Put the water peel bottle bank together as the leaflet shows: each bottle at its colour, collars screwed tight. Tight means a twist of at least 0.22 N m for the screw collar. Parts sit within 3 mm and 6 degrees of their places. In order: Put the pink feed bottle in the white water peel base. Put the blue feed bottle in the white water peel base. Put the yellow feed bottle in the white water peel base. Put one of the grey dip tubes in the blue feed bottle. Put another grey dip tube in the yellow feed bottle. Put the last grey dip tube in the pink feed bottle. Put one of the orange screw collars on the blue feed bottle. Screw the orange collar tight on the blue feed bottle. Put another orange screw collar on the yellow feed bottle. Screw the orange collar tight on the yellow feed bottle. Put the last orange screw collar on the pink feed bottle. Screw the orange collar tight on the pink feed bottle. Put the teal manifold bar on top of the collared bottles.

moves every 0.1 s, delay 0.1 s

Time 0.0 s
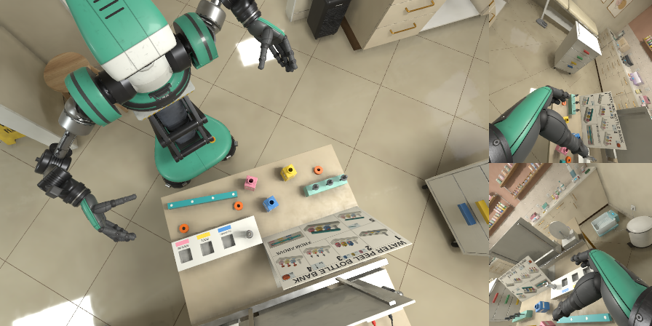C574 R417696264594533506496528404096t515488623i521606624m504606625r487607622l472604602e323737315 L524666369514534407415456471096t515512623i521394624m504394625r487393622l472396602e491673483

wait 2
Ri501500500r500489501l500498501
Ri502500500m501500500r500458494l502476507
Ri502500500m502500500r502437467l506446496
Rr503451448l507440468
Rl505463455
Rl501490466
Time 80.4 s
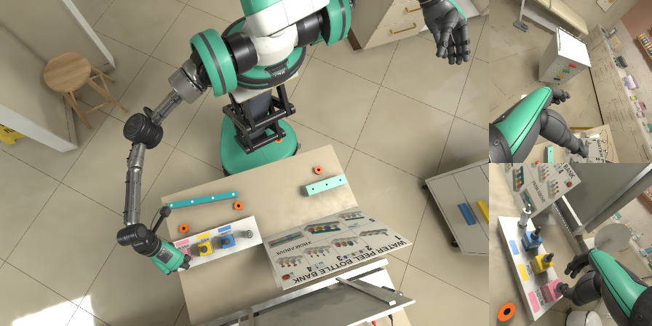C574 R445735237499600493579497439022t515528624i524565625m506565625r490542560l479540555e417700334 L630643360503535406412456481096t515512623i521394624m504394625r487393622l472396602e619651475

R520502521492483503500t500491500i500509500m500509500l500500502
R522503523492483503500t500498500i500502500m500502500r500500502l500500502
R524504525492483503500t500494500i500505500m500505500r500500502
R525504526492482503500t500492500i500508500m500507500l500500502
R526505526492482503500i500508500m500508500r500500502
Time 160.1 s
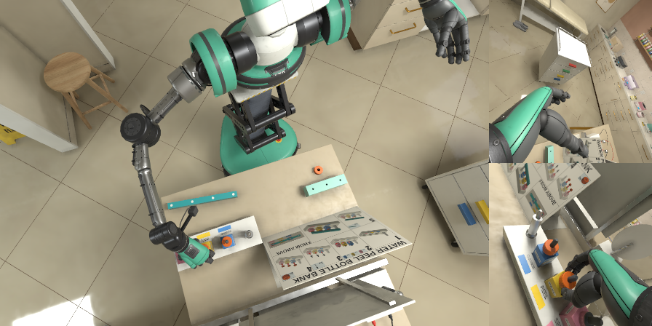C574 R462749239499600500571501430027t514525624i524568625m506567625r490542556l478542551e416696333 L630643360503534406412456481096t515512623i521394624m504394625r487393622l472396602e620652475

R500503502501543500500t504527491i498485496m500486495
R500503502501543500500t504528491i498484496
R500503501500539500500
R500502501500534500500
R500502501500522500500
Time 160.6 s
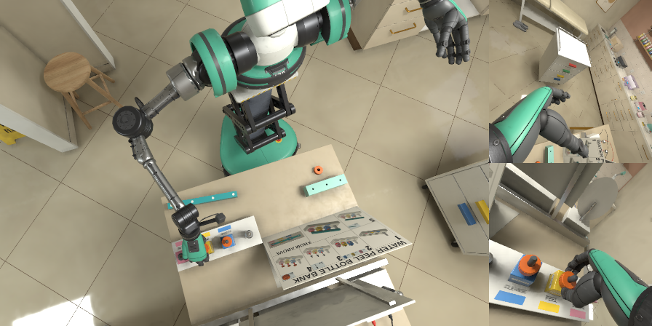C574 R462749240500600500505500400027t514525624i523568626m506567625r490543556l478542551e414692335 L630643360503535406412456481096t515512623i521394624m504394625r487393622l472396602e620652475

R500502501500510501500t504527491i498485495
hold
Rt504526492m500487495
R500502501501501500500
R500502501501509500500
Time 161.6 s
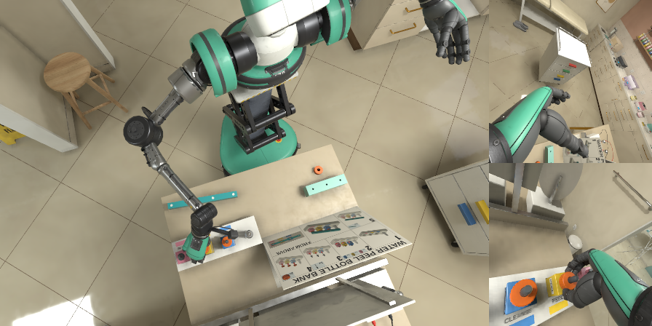C574 R462749240500600499452500412027t510525624i524567625m506568626r490543556l478542551e421701330 L631643360503535406412456481096t515512623i521394624m504394625r487393622l472396602e619652475

hold
hold
R499501501t508516496i499492498m499490497
Rt501503500i500499500m500498500
R499500501t500499500i500501500m500501500
R499497501t500499500i499502500m500502500
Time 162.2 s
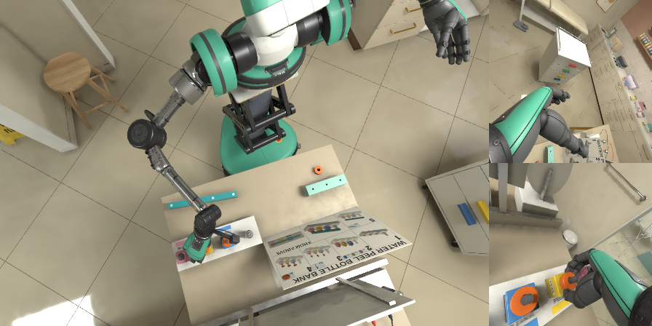C574 R462749240500600499449500414029t509524624i525567625m506569626r490543556l478542551e422701329 L630643360503535406412456481096t515512623i521394624m504394625r487393622l472396602e619652475

R499486501t500499500i499502500m500502500
R501474501t500498500i500502500m500502500
R506469504499496501500t502493500i500507500m500506500r500499502l500499502
R511472508497491501500t504493500i500507500m500506499r500499504l500499503
R515483511496487501500t504495500r500497505l501497504
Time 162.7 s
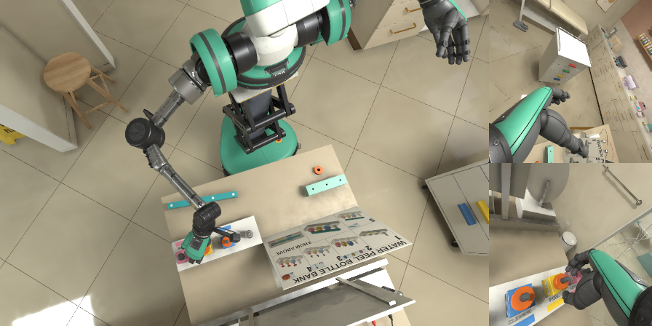C574 R463739241499600499452499412040t510519624i524574625m507574626r490542557l478541552e421699329 L630643360503535406412456481096t515512623i521394624m504394625r487393622l472396602e620652475

R518494513496484501500t503499500r500499506l501499505
R520500514495482501500t502500500
R520502515495482501500r500501503l500500503
R522503517495482501500t501500500r500500502
R524503518495481501500t501498500i500502500m500502500r500500502l500500502
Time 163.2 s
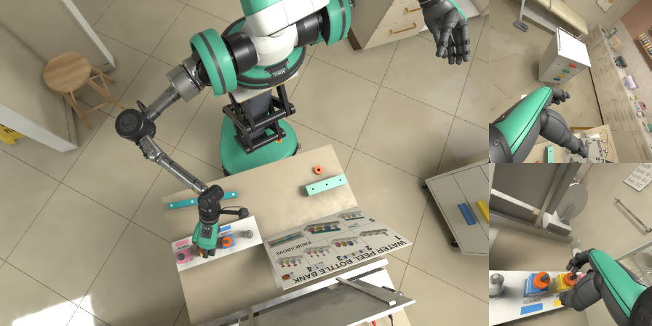C574 R473737248499599490479490403046t514516624i524577625m507577625r490541564l479539558e415693334 L630643360503535406412456481096t515512623i521394624m504394625r487393622l472396602e620652475

R526503519495481501500l500500501
R527503519495482501500r500500501
R527504520495482501500
R527503519495482501500
R526504519495481501500
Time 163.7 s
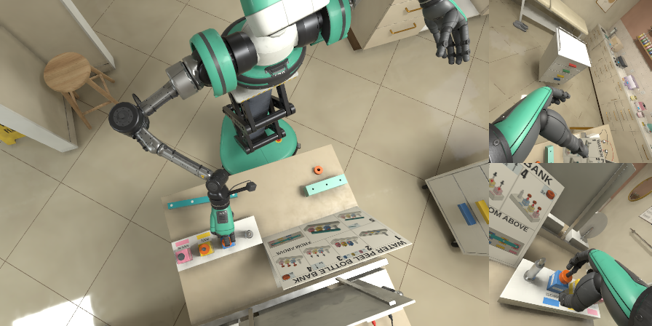C574 R487738257501598480512480403049t515514624i524579625m507579625r490540566l478539559e412688337 L630643360503535406412456481096t515512623i521394624m504394625r487393622l472396602e620652475

R526503519495481501500
R526504519494482501500
R527504519494482501500
R527504519495482501500
R526504519495481501500
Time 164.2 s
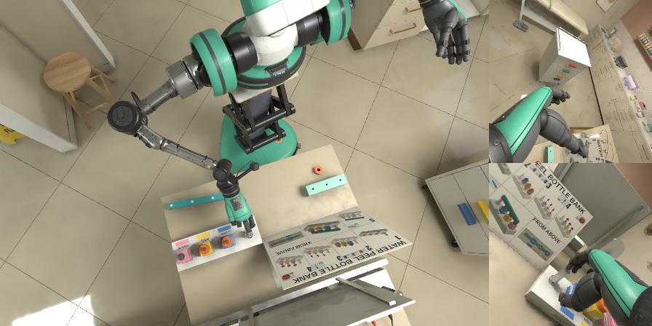C574 R500740266506596472543472414050t515514624i524579625m507579625r490540566l478539559e411687338 L630643360503535406412456481096t515512623i521394624m504394625r487393622l472396602e620652475

R526504519495481501500
R526504519495482501500
R527505519495482501500
R526505519495482501500t500498500i500503500m500503500
R526505518496481502500t500497500i500504500
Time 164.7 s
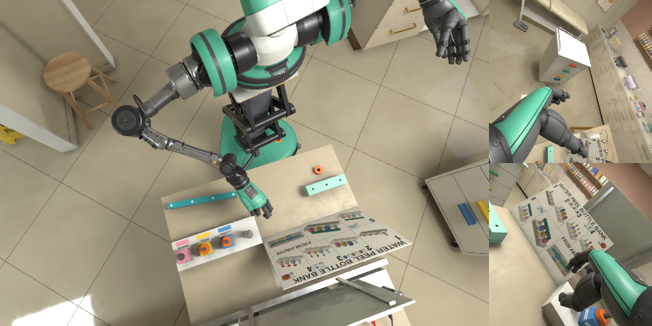C574 R514743276513593466569467436050t515514624i524579625m507579625r490540566l478539559e412691337 L630643360503535406412456481096t515512623i521394624m504394625r487393622l472396602e620652475

R526505518498481502500
R526505516500481503500
R525505516501482504500
R525505516501482505500
R525505516502482505500
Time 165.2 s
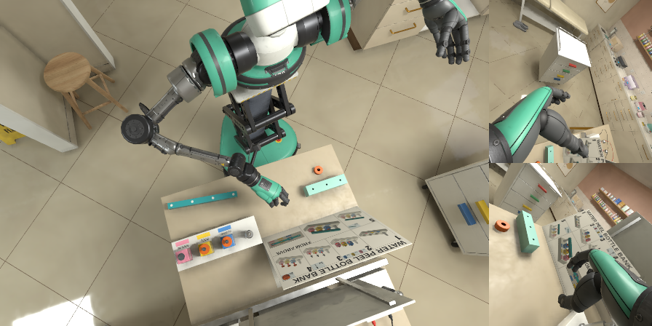C574 R528746285518594470588471462056t515512624i524582625m507582625r490540566l478539559e417699334 L630643360503535406412456481096t515512623i521394624m504394625r487393622l472396602e619652475

R526505517502481505500
R525505516502481505500e519510485
R525506516502481505500e522510484
R525506516502482505500
R526507517502482505500
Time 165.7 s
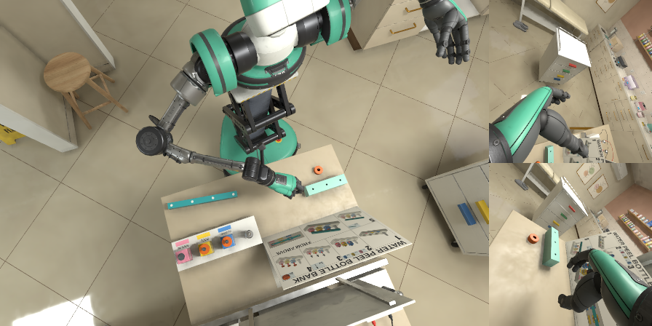C574 R541749294518596480598481493056t515512624i524582625m507582625r490540566l478539559e427705327 L630643360503535406412456481096t515512623i521394624m504394625r487393622l472396602e619652475

R526506516502482505500
R525507516502481505500
R525507516502481505500
R526507516502482505500
R526507516502482505500
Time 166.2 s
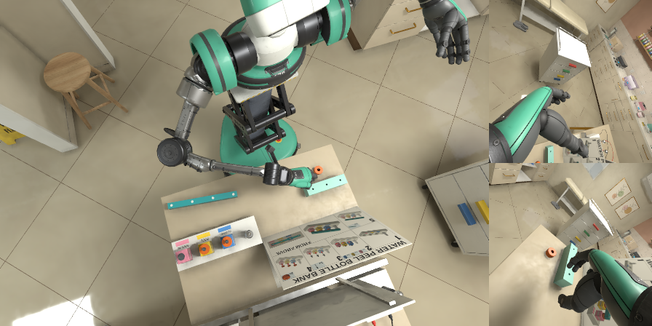C574 R554753302514598489596489525056t515512624i524582625m507582625r490540566l478539559e442711320 L630643360503535406412456481096t515512623i521394624m504394625r487393622l472396602e619652475

R526507516502482505500
R526507516502482505500
R524507515501482505500
R523508515501482505500
R521507513502482505500
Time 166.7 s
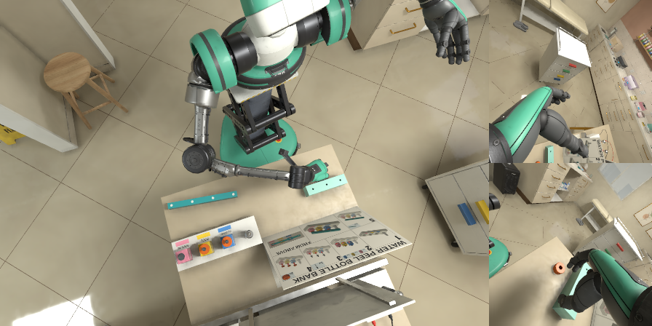C574 R568758312506600496582497557056t515512624i524582625m507582625r490540566l478539559e466715315 L630643360503535406412456481096t515512623i521394624m504394625r487393622l472396602e619652475

R519508512502482505500
R519510512501485504500
R520514513501488503500
R515520510
R508523506
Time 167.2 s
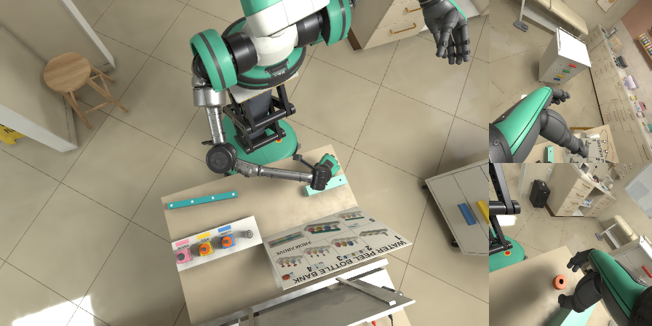C574 R577763318500600500567500575056t515512624i524582625m507582625r490540566l478539559e481715316 L630643360503535406412456481096t515512623i521394624m504394625r487393622l472396602e619652475

R503517502500500500500
R501508501
hold
hold
R500500500
hold
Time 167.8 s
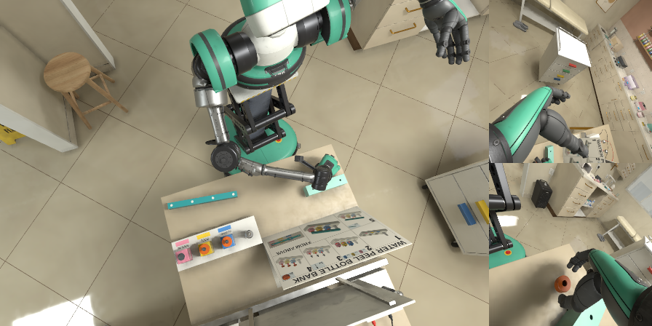C574 R578769319500600500566500575056t515512624i524582625m507582625r490540566l478539559e484718318 L630643360503535406412456481096t515512623i521394624m504394625r487393622l472396602e619652475

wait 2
R500505500t500501500i500498500m500499500e500498499
R500510500
R500513500
R500512500
R500508500
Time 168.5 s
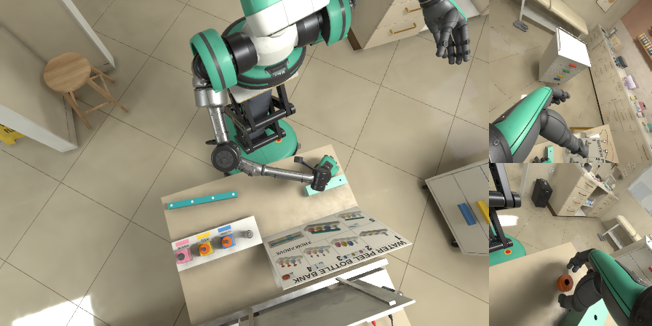C574 R578772319500600500566500575054t515512624i524581625m507581625r490540566l478539559e485718318 L630643360503535406412456481096t515512623i521394624m504394625r487393622l472396602e620652475

hold
hold
Rt500503500i500497500m500497500
Rt500509500i500492500m500492500
Rt500512500i500488500m500488500
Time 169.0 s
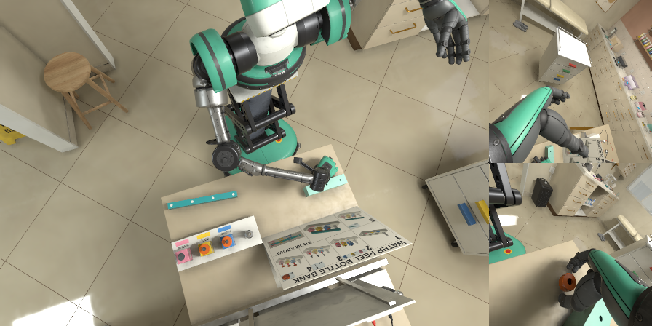C574 R578775319500600500566500575050t515514624i524579625m507579625r490540566l478539559e485719318 L630643360503535406412456481096t515512623i521394624m504394625r487393622l472396602e620652475

Rt500511500i500488500m500488500
Rt500509500i500493500m500493500
Rt500498500i499500500m500499500
Rt501510498i499496499m499495498r500500499l501500499
Rt502523493i499490497m499489495r500500497l501500497
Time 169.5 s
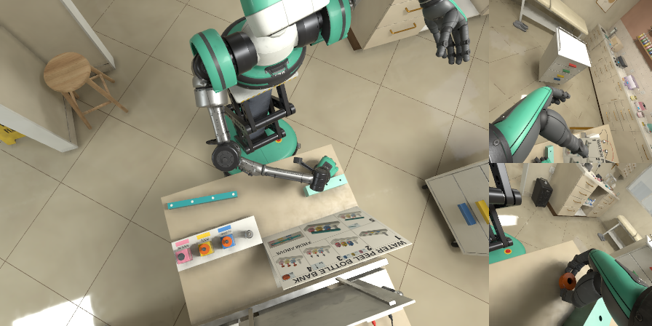C574 R578774319500600500566500575032t515522625i524569625m507569626r490540566l478539559e485719318 L630643360503535406412456481096t515512623i521394624m504394625r487393622l472396602e620652475

R500498500t503532489i498485495m499485494
R500490500t503529489r500500497l501500497
R500480500t502530489i498484495m500484494r500500497
R500471500l500500498
R499468500m500483494r500500497l500500498
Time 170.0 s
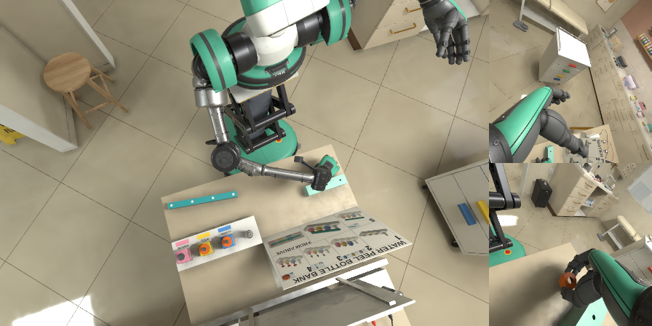C574 R578769318500600500566500575027t516526624i524567625m506568625r490540561l479539555e484718318 L630643360503535406412456481096t515512623i521394624m504394625r487393622l472396602e620652475

R500478500
R500492500r500501497l500501498
R500499500
hold
R498498499t502529490m500484494r499501498l500501499
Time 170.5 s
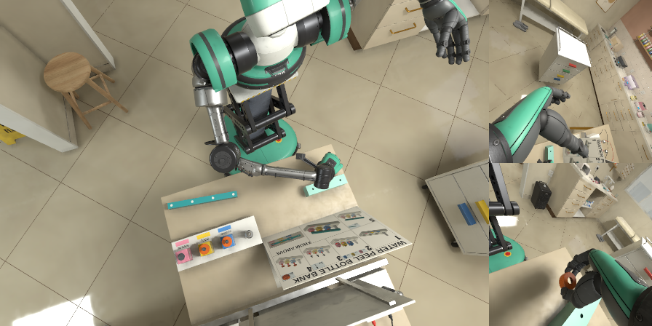C574 R578762319500600500566500575027t515525624i524567625m506568625r490541558l479540552e484715316 L630643360503535406412456481096t515512623i521394624m504394625r487393622l472396602e620652475

R491493495499502499500
R483486490498504498500
R471484483496508497500t502528490i498486496m500485494r500502499l500501499
R462484478494512495500e449493496
R456486475494513495500e442491499
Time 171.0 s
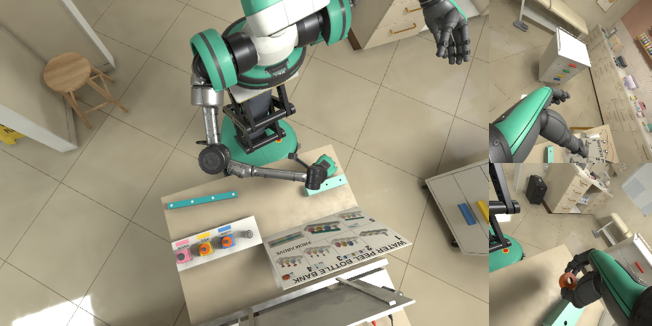C574 R570757313503600495572501569027t515525624i524567625m506568625r490543556l478542551e475714314 L631643360503535406412456481096t515512623i521394624m504394625r487393622l472396602e620652475

R454486474494512495500
R454487474495511496500t501527491
R454486474495511496500
R455487473494512496500
R454488473494512495500
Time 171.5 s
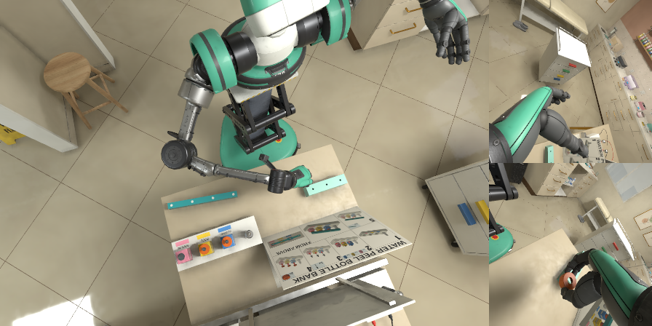C574 R547749299510598483585500552027t515525624i525567625m506568625r490543556l478542551e447709316 L630643360503535406412456481096t515512623i521394624m504394625r487393622l472396602e620652475

R454488473494511495500
R454488473495511496500
R455488473495511496500
R455489473495512496500
R454490473495512496500
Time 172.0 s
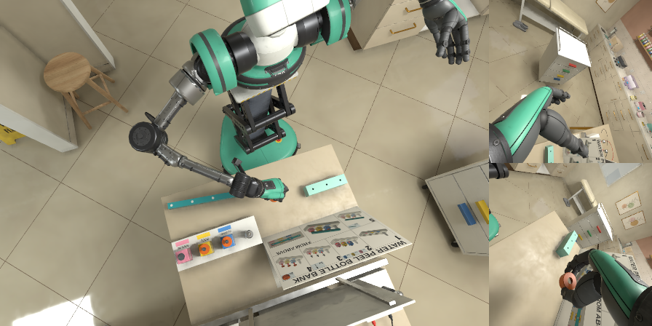C574 R523743285513595471594497534027t514525624i525566625m506568625r490543556l478542551e424699326 L630643360503534406412456481096t515512623i521394624m504394625r487393622l472396602e620652475

R454490473496512496500
R454490472500512498500
R454490470505512500500t503526491i497487496
R455491470508512501500
R455491470508512501500
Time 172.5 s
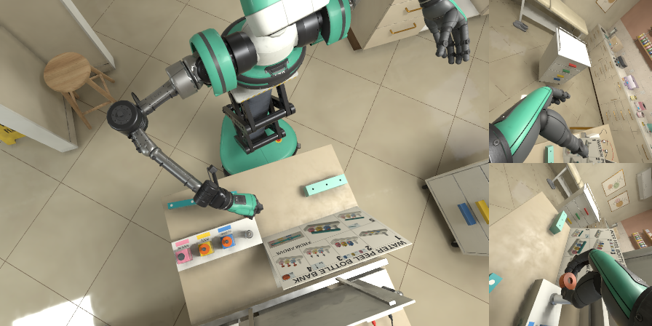C574 R499737270510594468599493513027t515525624i524566625m506568625r490543556l478542551e412685336 L630643360503534406412456481096t515512623i521394624m504394625r487393622l472396602e620652475

R454491470508512501500
R454491470508512501500t502528491i498486496
R454492470508512501500
R454493470508512501500
R454493469508512501500
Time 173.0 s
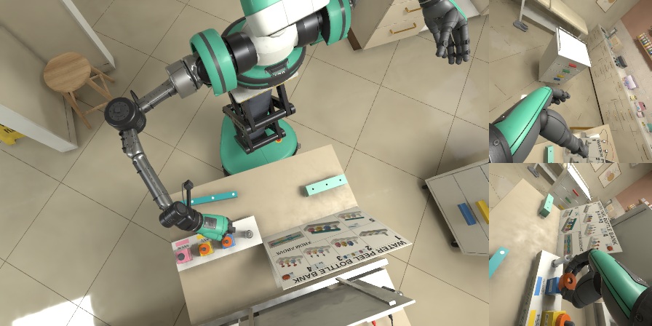C574 R476733255504598480599494490027t515525624i524566625m506568625r490543556l478542551e411683337 L630643360503535406412456481096t515512623i521394624m504394625r487393622l472396602e620652475

R455493469508512501500e510508488
R454493469508513501500
R455492469508513501500
R457497472508513502500
R463501475507511502500
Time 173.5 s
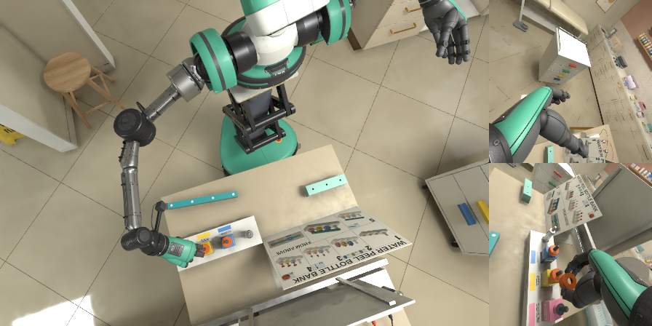C574 R452730240502600495595497468027t515525624i524566625m506568625r490543556l478542551e417688331 L630643360503534406412456481096t515512623i521394624m504394625r487393622l472396602e620652475

R474509482504507502500t502527491i498487496
R486515490
R494513496
R498507498
hold
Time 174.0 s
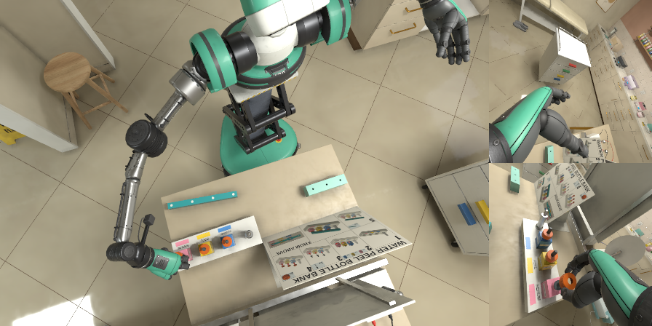C574 R442735234500600500592500460027t515525624i524566625m506568625r490543556l478542551e425691323 L630643360503535406412456481096t515512623i521394624m504394625r487393622l472396602e620652475

hold
R500500500
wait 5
R501499500
hold
hold
hold
R501507500
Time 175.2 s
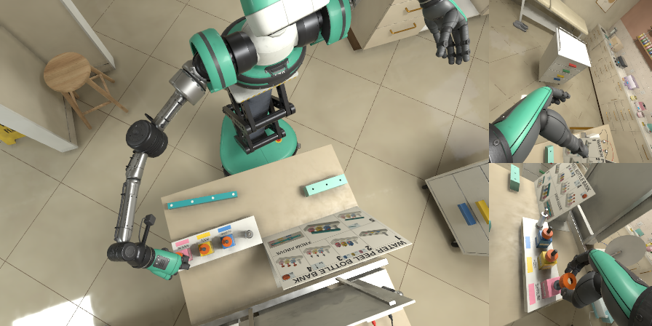C574 R442735234500600500592500460027t515525624i524566625m506568625r490543556l478542551e426691323 L630643360503535406412456481096t515512623i521394624m504394625r487393622l472396602e620652475

R501515500500500499500
R501519500
R501517500
R500517500
R500517500
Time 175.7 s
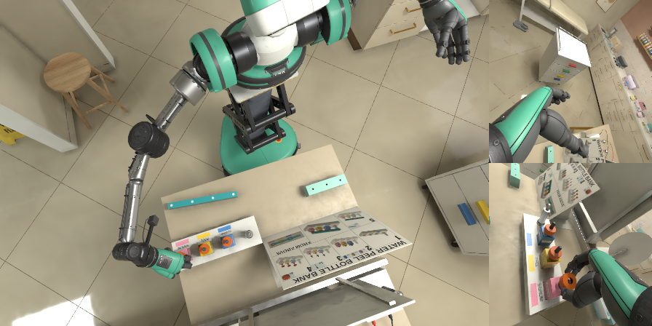C574 R443742234500600500592500460027t515525624i524566625m506568625r490543556l478542551e426693323 L630643360503535406412456481096t515512623i521394624m504394625r487393622l472396602e620652475

R500511500
hold
hold
hold
R500502500500521501500
R500503500501541500500e461484533
